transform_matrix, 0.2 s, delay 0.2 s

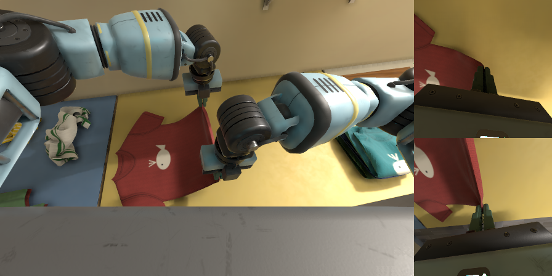R 328 -32 112, -5 12 -99, 18 -98 -12, 4. L 591 17 111, 11 2 -99, 18 -98 0, 3. Base. Head 0 58. Camera 190 0 517, 53 0 -85, 0 -100 0
right matrix: 0.983 0.177 -0.052 0.328 0.182 -0.976 0.115 -0.032 -0.031 -0.123 -0.992 0.112; gripper: 0.004
left matrix: 0.977 0.183 0.113 0.591 0.182 -0.983 0.022 0.017 0.115 -0.001 -0.993 0.111; gripper: 0.003
base: 0.000 0.000 0.000
head: 0.000 1.012

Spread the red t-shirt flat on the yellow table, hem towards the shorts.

right matrix: 0.983 0.177 -0.051 0.332 0.183 -0.965 0.187 -0.030 -0.016 -0.193 -0.981 0.180; gripper: 0.006
left matrix: 0.971 0.182 0.156 0.595 0.188 -0.982 -0.021 0.021 0.150 0.049 -0.987 0.180; gripper: 0.006
